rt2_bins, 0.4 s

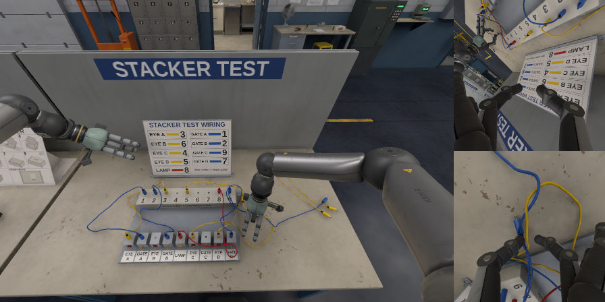R 479 -119 55, -1 1 -100, -95 32 1, 15, tips 0 -17 145, 23 102 129, 0 16 146, -23 100 132. L 615 365 314, 22 -72 -65, 61 62 -49, 23, tips 0 21 145, 23 -102 129, 0 -19 147, -23 -99 133. Base. Head 0 45. Camera 137 2 788, 70 0 -71, 0 -100 0

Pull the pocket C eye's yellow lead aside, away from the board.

0 128 128 128 128 128 128 248 128 131 128 128 128 128 128 126 128 128 128 128 128 128 128 128 128 128 209 128 128 128 128 128 128 128 128 128 128 128 128 128 128 128 128 128
